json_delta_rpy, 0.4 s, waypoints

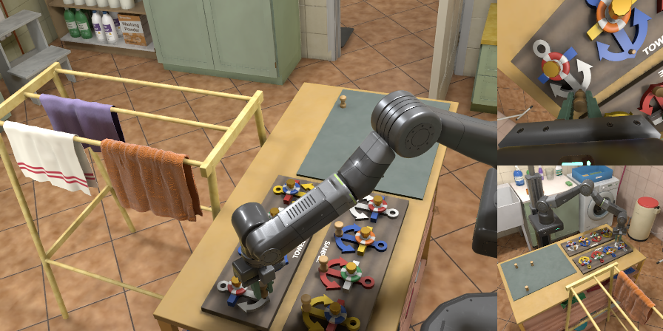R 595 447 59, 0 0 -100, -57 -82 0, 21. Base. Camera 179 1142 1109, 39 -67 -64, -90 -41 -12

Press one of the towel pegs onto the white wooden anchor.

{"arm": {"position": {"x": 0.8, "y": -1.8, "z": 0.0}, "rotation": {"roll": 0.2, "pitch": 0.1, "yaw": -0.2}, "grip": 0.11}, "base": {"forward": -0.2, "left": 0.3, "turn_left": 0.0}}
